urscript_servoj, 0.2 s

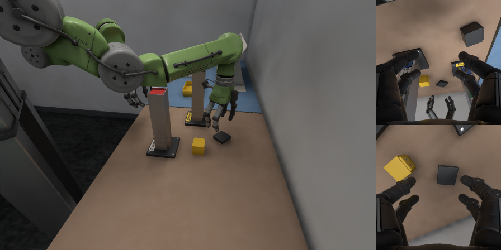R joints 6 0 36 62 138 121 117, 513 -246 106, 0 -1 -100, 96 27 -1, 73, tips 18 -45 147, 18 45 147, -18 45 147, -18 -45 147. L joints -41 -26 13 123 144 111 41, 312 -3 145, 24 -21 -95, 80 59 8, 64, tips 18 40 147, 18 -40 147, -18 -40 146, -18 40 147. Torso joints 832. Base. Camera 127 -647 492, 42 68 -60, 85 -52 -1
servoj([0.1059, 0.0015, 0.6216, 1.0775, 2.4135, 2.1047, 2.0444]) # right
rq_move(107) # right
set_thumb([0.018, -0.045, 0.147]) # right
set_index([0.018, 0.045, 0.147]) # right
set_middle([-0.018, 0.045, 0.147]) # right
set_ring([-0.018, -0.045, 0.147]) # right
servoj([-0.7195, -0.4466, 0.2212, 2.1408, 2.5104, 1.9345, 0.7101]) # left
rq_move(125) # left
set_thumb([0.018, 0.040, 0.147]) # left
set_index([0.018, -0.040, 0.147]) # left
set_middle([-0.018, -0.040, 0.146]) # left
set_ring([-0.018, 0.040, 0.147]) # left
set_torso([0.832])
set_base([0.000, 0.000, 0.0000])

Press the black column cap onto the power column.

servoj([0.1026, 0.1321, 0.4724, 0.9869, 2.5116, 1.9353, 2.2365]) # right
rq_move(106) # right
servoj([-0.7212, -0.4490, 0.2210, 2.1434, 2.5110, 1.9336, 0.7119]) # left
rq_move(124) # left
set_thumb([0.018, 0.041, 0.147]) # left
set_base([0.000, 0.000, 0.0005])
